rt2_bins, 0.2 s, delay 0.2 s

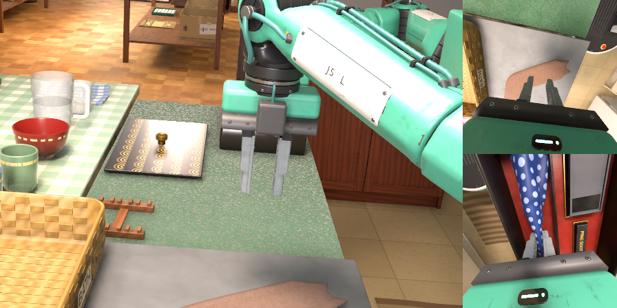R 406 -460 751, 0 0 -100, 100 1 0, 13. L 494 337 913, 0 0 -100, -100 0 0, 28. Base. Camera 550 1092 1229, -2 -94 -35, -100 -1 8

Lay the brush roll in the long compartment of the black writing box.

0 128 128 128 128 128 128 227 128 128 128 128 128 128 191 128 128 128
